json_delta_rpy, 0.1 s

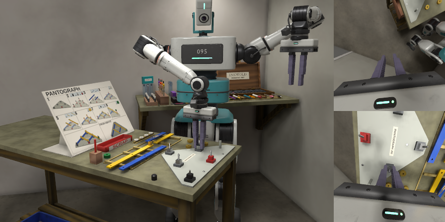R 448 12 29, 0 -1 -100, -34 -94 1, 16. L 379 390 287, 0 0 -100, -63 -78 0, 27. Base. Camera 1607 101 435, -96 -19 -22, -19 98 -2

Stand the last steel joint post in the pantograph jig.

{"right": {"grip": 0.21}}
